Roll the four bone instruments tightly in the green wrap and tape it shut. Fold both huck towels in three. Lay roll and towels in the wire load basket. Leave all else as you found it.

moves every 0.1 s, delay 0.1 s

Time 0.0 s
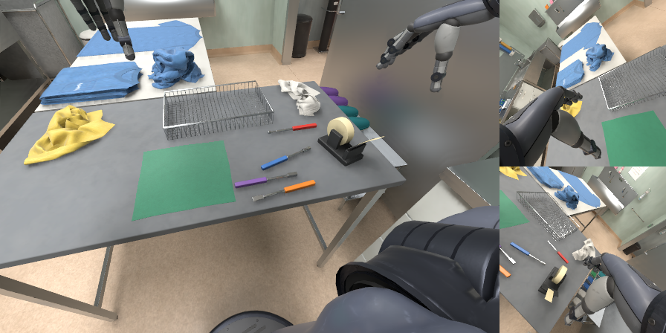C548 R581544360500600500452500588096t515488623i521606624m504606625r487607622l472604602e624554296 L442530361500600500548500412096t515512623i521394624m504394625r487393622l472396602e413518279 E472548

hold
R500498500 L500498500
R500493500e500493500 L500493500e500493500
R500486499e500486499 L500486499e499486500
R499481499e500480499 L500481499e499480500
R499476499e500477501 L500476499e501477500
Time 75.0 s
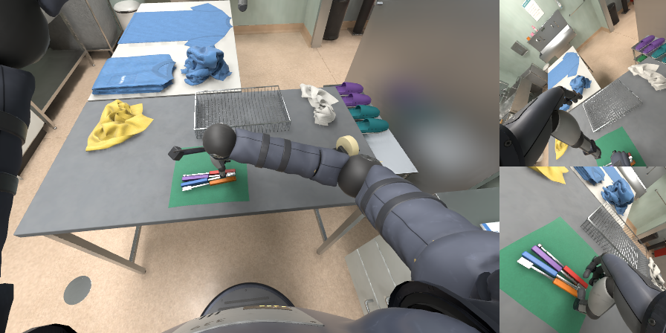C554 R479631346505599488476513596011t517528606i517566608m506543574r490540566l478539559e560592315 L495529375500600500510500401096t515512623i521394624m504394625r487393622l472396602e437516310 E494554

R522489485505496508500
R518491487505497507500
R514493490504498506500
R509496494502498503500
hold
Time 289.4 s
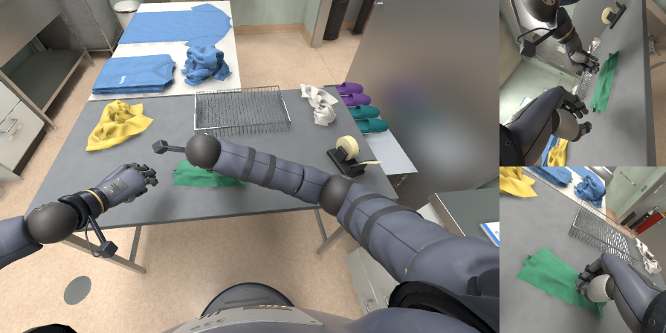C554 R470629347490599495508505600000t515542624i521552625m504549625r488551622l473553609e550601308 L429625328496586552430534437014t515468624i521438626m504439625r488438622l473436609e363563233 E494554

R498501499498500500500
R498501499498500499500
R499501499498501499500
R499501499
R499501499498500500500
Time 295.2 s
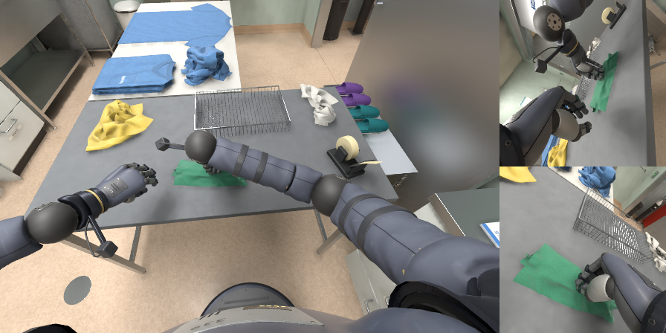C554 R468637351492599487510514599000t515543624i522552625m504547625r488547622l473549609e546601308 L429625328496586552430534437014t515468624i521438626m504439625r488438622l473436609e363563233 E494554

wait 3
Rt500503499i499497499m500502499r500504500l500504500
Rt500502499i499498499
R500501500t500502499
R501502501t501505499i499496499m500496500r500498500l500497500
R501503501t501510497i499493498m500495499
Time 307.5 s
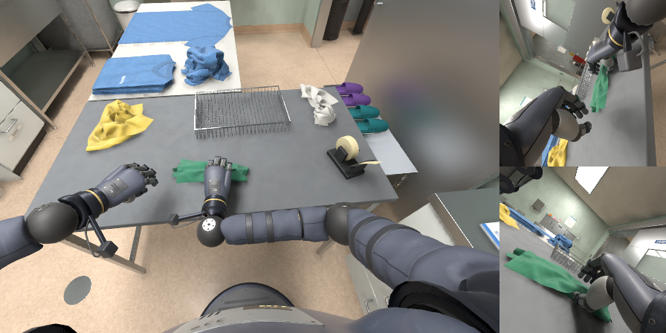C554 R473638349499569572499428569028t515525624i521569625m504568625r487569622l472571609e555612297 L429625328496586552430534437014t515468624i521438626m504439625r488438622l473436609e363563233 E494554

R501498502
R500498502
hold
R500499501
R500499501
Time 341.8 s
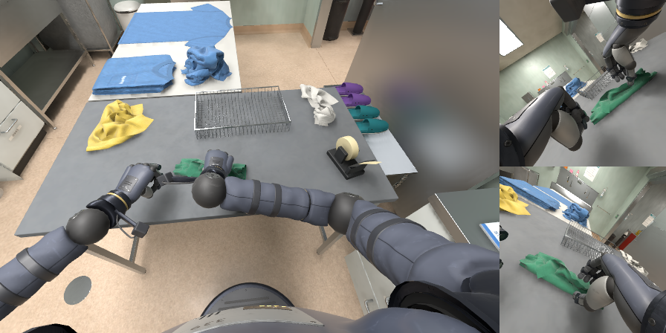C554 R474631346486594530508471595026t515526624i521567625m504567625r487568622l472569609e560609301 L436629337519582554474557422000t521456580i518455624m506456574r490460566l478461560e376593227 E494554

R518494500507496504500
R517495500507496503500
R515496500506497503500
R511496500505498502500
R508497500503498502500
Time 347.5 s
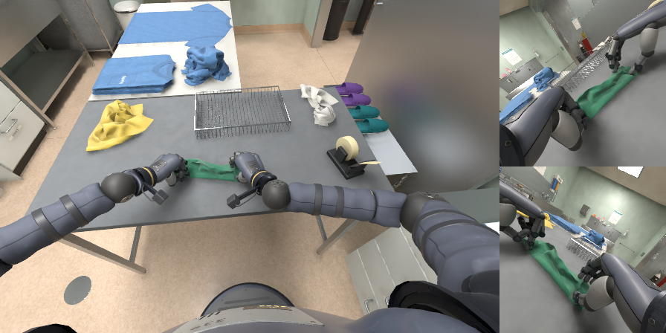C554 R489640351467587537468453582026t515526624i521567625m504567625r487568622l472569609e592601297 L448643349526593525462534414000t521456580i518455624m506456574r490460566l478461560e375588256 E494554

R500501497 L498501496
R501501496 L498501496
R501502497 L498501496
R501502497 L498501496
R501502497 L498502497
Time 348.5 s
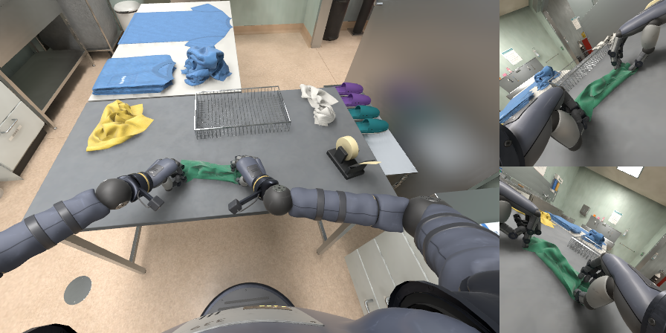C554 R490641348467587537468453582022t516530624i521567625m504567625r487568622l472569609e593602295 L446644346526593525462534414000t521456580i518454624m506456574r490460566l478461560e374587253 E494554

R502503498t499493501 L496502499i499497501
R502503498t499492501 L496502499
R503504499t499491501 L495502500i499497501
R503504499t498490501 L495502500
R503504498t498489502 L495502500
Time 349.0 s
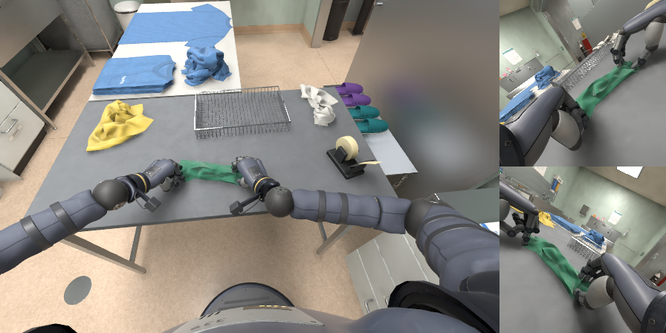C554 R491641348467587537468453582022t516531623i521567625m504567625r487568622l472569609e594602295 L444644345526593525462534414000t521456580i517452625m506456574r490460566l478461560e373586253 E494554

R504504498t497488502 L495502500
R504505498t497488502 L495502500
R504505499t496487502 L495502500i500501500
R504506499t496486502 L495502501
R504506498t495485502 L495502501i500502499
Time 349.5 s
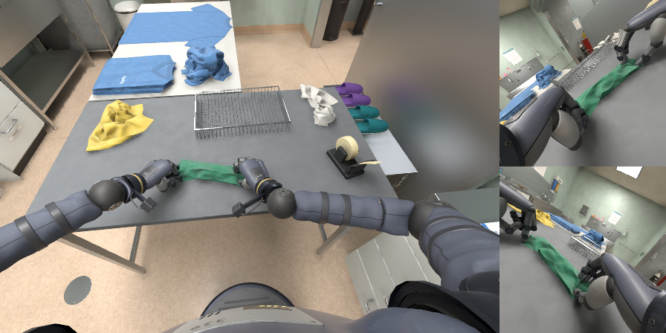C554 R492641347467587537468453582022t517530623i521567625m504567625r487568622l472569609e595602294 L441644345526593526462534414000t521456580i517450625m506456574r490460566l478461560e372584252 E494554

Rt495484502 L496503500
R503506499 L497503500i500502499
R503506499t495483502 L497503500i500503499
Rt494482502 Li501505499
Rt494481502
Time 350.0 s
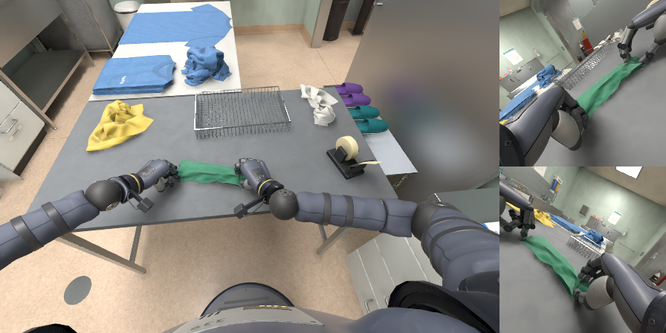C554 R493641346467587537468453582022t516530624i521567625m504567625r487568622l472569609e596602293 L440644345526593526462535414000t521456580i517451625m506456574r490460566l478461560e371583252 E494554

Rt494481502 Li500503499
Rt494480502 Li500502499
hold
Rt494480502
Rt494480501 L500502501
R502502500t494479501 L500498501
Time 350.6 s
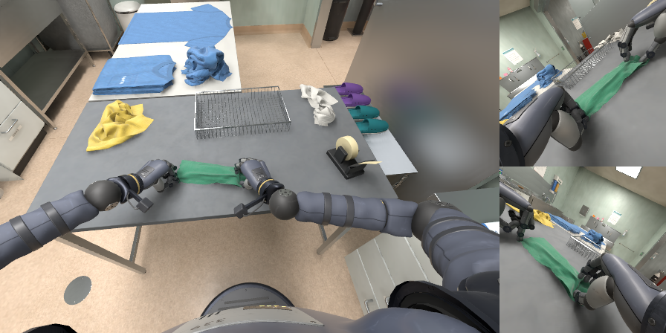C554 R493641346466587537468452582024t515528624i521567625m504567625r487568622l472569609e596602293 L440644345526593526462534414000t521456580i518454624m506456574r490460566l478461560e371583252 E494554

R503492500 L500490501i500499500
R508485502501498499500 L503483499500499500500
R516484503503492500500 L508480496501496501500
R523485503504487501500t502508500 L513484493502493503500
R529488504504485500500t504516499 L517489491502490504500
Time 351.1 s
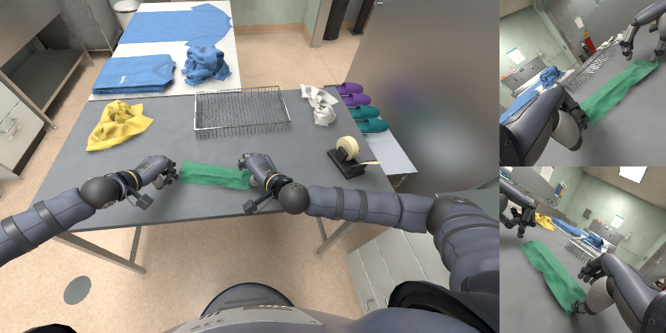C554 R499634347463586536460450577043t510510625i521567625m504567625r487568622l472569609e605595292 L443636343523593528466534413000t521456580i518455624m506456574r490460566l478461560e372584249 E494554

R531492505504485500500t505516499 L519492490502489504500
R530493506505485501500t503510499 L519494490503488504500
R528494505505485501500 L517494491503489504500
R526494504504486500500 L516494492502490504500
R522495504503488500500 L514495493502491503500
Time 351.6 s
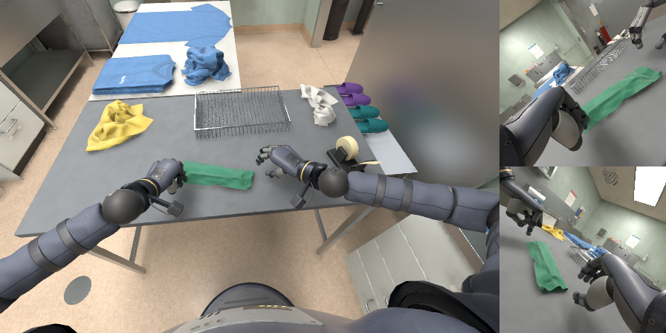C554 R514630349454583532441445559026t515526624i521567625m504567625r487568622l472569609e620581286 L451632339509593535482536409000t521456580i518455624m506456574r490460566l478461560e381599247 E494554

R516496503502491500500 L511498494501493502500
R510497501501495500500 L506499497
L502500498500499501500
R500500500
L500500500
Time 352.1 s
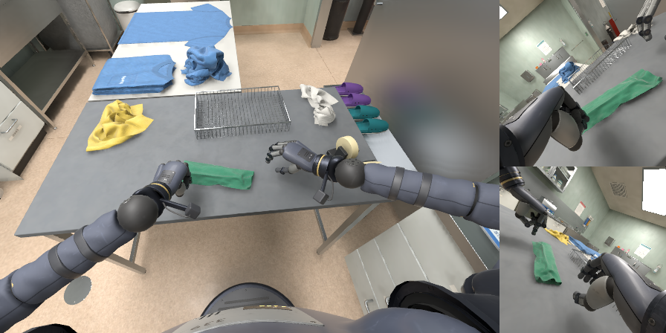C554 R519629350451582529436443552026t515526624i521567625m504567625r487568622l472569609e623578284 L454632337505593537487537408000t521456580i518455624m506456574r490460566l478461560e385604247 E494554

hold
Lt501498501i499495502m500500501
Lt512488506i497468505m500501515r500501506l500501501
Lt525473508i499436499m498471545r499492533l499501513
Lt531461503i504416479m497419544r495450553l492478540
Lt525457492i507434472m499398514r493406532l483435536
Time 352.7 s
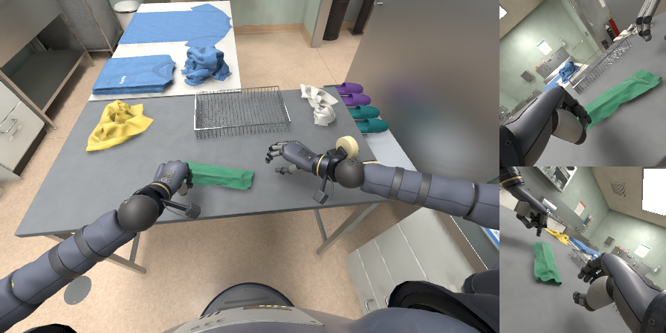C554 R519629350451582529436443552026t515526624i521567625m504567625r487568622l472569609e622578284 L454632337505593537487537408000t539439589i515410628m505446608r489459588l477463568e385604247 E494554

Lt511463482i509464476m501422487r494405497l481421513
Lt503478485i507487488m501466482r496441477l489442490
Lt497490492m500490491
Lt496498500i502499499m500494493r500495494l501492493
L502502498l500494494
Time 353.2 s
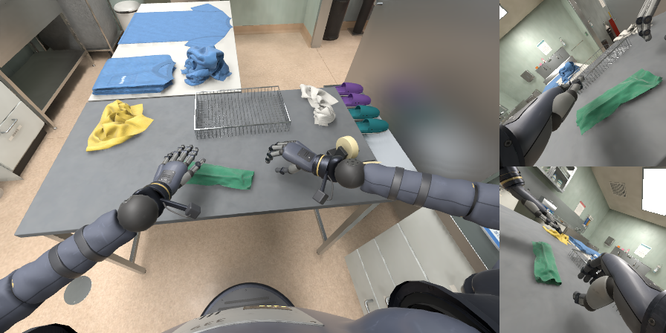C554 R519629350451582529436443552026t515526624i521567625m504567625r487568622l472569609e622578284 L454632337505593537487537408026t558396573i526361602m504351606r482356598l460383591e385604247 E494554

L506506495501500500500t498500501
L511511492502501499500
L515515489503502499500i500499499
R500500500 L518517487504502499500e510511489
L518518487504502499500e511512488
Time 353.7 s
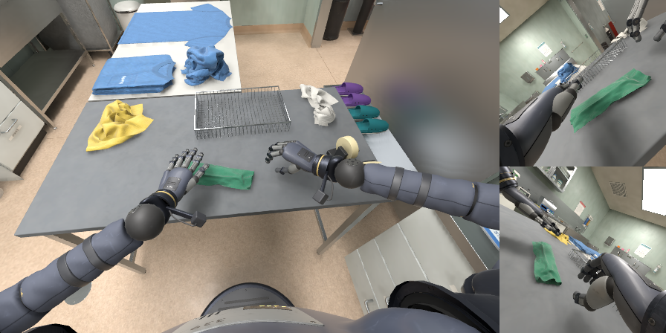C554 R519629350451582529436443552026t515526624i521567625m504567625r487568622l472569609e622578284 L460637333507592540486540410028t555396575i526360601m504347602r483355597l460377586e389608242 E494554

L517518488503502500500i500500499e512512487
L517518488503502500500e513512487
L516518491
L513520494501501499500i501495494
L510517498
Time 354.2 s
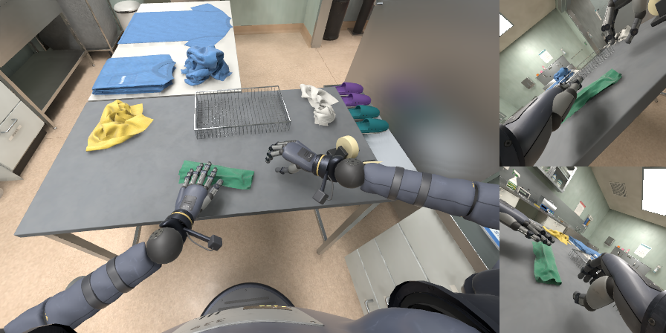C554 R519629350451582529436443552026t515526624i521567625m504567625r487568622l472569609e622578284 L469646328508589544483545412027t555396575i526362603m504347602r483355597l460377586e396614236 E494554

L507513499
L504508500i500497496
Li500501500
hold
L500500500i500497496
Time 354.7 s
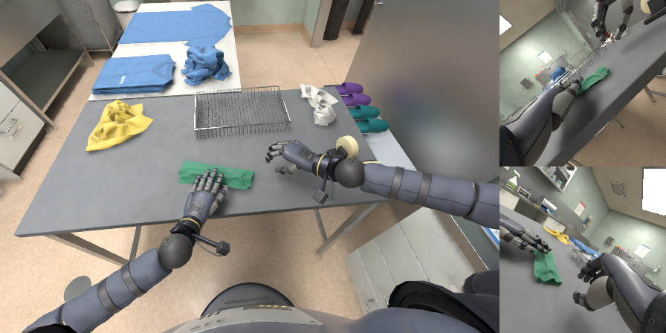C554 R519629350451582529436443552026t515526624i521567625m504567625r487568622l472569609e622578284 L471651327509589545483545413028t555396575i526360602m504347602r483355597l460377586e398616235 E494554

hold
hold
L500501500
L500502500
L500503500
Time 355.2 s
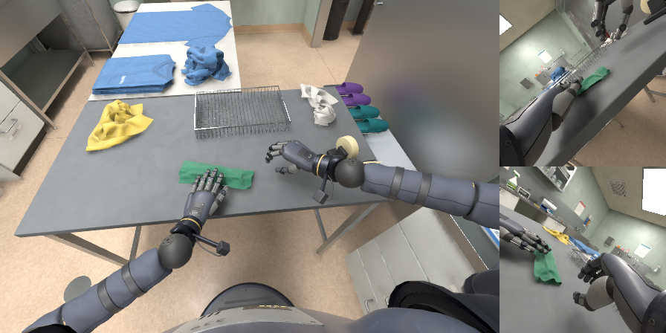C554 R519629350451582529436443552026t515526624i521567625m504567625r487568622l472569609e622578284 L471652327509589544483545413028t555396575i526359601m504347602r483355597l460377586e398616235 E494554

L500503500i500501500
L500503500i501497496
L500503499
L500503499
L500502500
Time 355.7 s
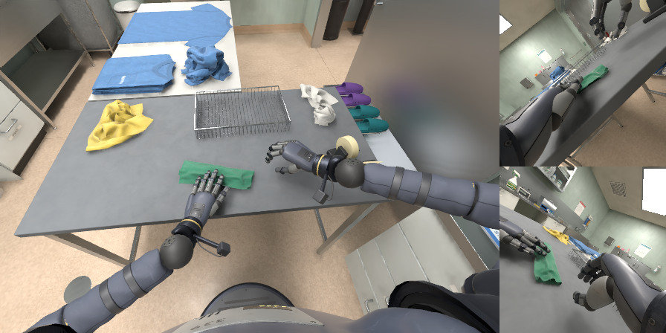C554 R519629350451582529436443552026t515526624i521567625m504567625r487568622l472569609e622578284 L471653327509589544483545413028t555396575i527360601m504347602r483355597l460377586e399617234 E494554

L500502501i500497496
Li500501500
Li500497496
hold
hold
